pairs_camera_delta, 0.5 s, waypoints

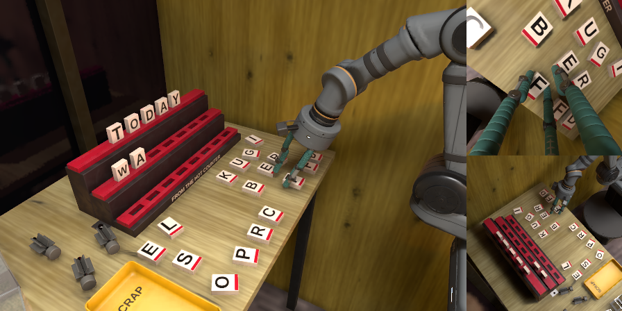R 142 49 905, -30 68 66, -81 -55 19, 43. Base. Camera 571, 0 -83 -55

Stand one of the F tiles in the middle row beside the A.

position x=-151 y=-76 z=-51 rotation rx=+16.4 ry=-15.5 rz=+23.6 grip=-2 | base forward=+0 left=+0 turn_left=+0.0
